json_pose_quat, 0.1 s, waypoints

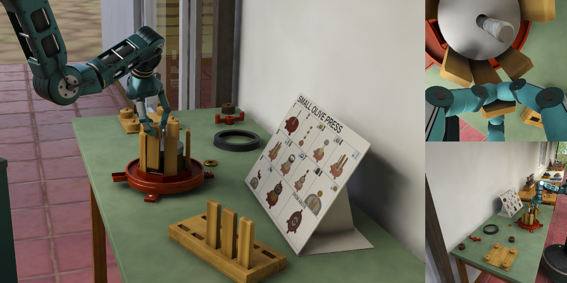R 455 -96 182, 5 -26 -96, -31 -92 23, 5, tips 0 -6 148, 6 4 149, -16 9 153. Base. Camera -813 -987 723, 82 46 -35, 50 -87 3
{"arm": {"position": [0.455, -0.096, 0.182], "rotation": [0.126, 0.979, -0.153, 0.047], "gripper": 0.005, "thumb": [0.000, -0.006, 0.148], "index": [0.006, 0.004, 0.149], "middle": [-0.016, 0.009, 0.153]}, "base": [0.000, 0.000, 0.000]}

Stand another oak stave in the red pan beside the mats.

{"arm": {"position": [0.463, -0.095, 0.166], "rotation": [0.153, 0.976, -0.149, 0.037], "gripper": 0.027, "thumb": [0.000, 0.014, 0.133], "index": [-0.023, -0.013, 0.121], "middle": [0.023, -0.013, 0.119]}}
